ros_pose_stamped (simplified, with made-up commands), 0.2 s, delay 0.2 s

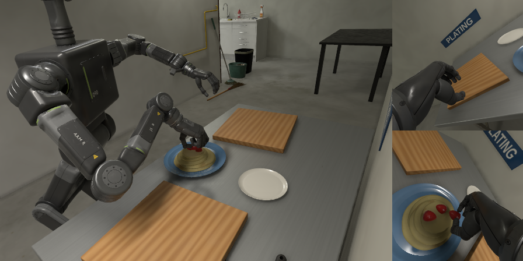R 405 -21 84, 1 0 -100, 99 12 1, 9, tips 17 29 107, 18 63 109, 6 43 72, -10 41 64, -21 39 58. L 439 341 177, 38 -14 -91, -86 32 -41, 32, tips 15 -23 124, 21 -70 125, 4 -71 125, -13 -71 122, -28 -72 110. Base. Camera 547 -786 579, -15 87 -47, 99 13 -8
right_pose: {position: {x: 0.4054, y: -0.0209, z: 0.0843}, orientation: {x: 0.661, y: 0.750, z: 0.002, w: 0.002}}
right_gripper: {position: 0.0089}
right_thumb: {thumb_x: 0.0175, thumb_y: 0.0290, thumb_z: 0.1071}
right_index: {index_x: 0.0176, index_y: 0.0625, index_z: 0.1087}
right_middle: {middle_x: 0.0064, middle_y: 0.0433, middle_z: 0.0719}
right_ring: {ring_x: -0.0096, ring_y: 0.0407, ring_z: 0.0636}
right_little: {little_x: -0.0209, little_y: 0.0393, little_z: 0.0578}
left_pose: {position: {x: 0.4394, y: 0.3410, z: 0.1765}, orientation: {x: -0.558, y: 0.803, z: -0.171, w: 0.120}}
left_gripper: {position: 0.0321}
left_thumb: {thumb_x: 0.0151, thumb_y: -0.0233, thumb_z: 0.1243}
left_index: {index_x: 0.0212, index_y: -0.0703, index_z: 0.1251}
left_middle: {middle_x: 0.0043, middle_y: -0.0706, middle_z: 0.1254}
left_ring: {ring_x: -0.0126, ring_y: -0.0709, ring_z: 0.1216}
left_little: {little_x: -0.0279, little_y: -0.0723, little_z: 0.1095}
base: {forward: 0.0000, left: 0.0000, turn_left: 0.000}

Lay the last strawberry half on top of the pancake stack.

right_pose: {position: {x: 0.3798, y: -0.0067, z: 0.0585}, orientation: {x: 0.646, y: 0.764, z: 0.000, w: -0.002}}
right_gripper: {position: 0.0067}
right_thumb: {thumb_x: 0.0174, thumb_y: 0.0296, thumb_z: 0.1062}
right_index: {index_x: 0.0179, index_y: 0.0594, index_z: 0.1074}
right_middle: {middle_x: 0.0063, middle_y: 0.0433, middle_z: 0.0718}
right_ring: {ring_x: -0.0097, ring_y: 0.0408, ring_z: 0.0637}
right_little: {little_x: -0.0206, little_y: 0.0393, little_z: 0.0584}
left_pose: {position: {x: 0.4393, y: 0.3409, z: 0.1767}, orientation: {x: -0.558, y: 0.803, z: -0.170, w: 0.120}}
left_gripper: {position: 0.0324}
left_thumb: {thumb_x: 0.0152, thumb_y: -0.0231, thumb_z: 0.1243}
left_index: {index_x: 0.0212, index_y: -0.0704, index_z: 0.1250}
left_ring: {ring_x: -0.0126, ring_y: -0.0713, ring_z: 0.1215}
left_little: {little_x: -0.0279, little_y: -0.0725, little_z: 0.1095}
base: {forward: 0.0001, left: 0.0002, turn_left: 0.000}
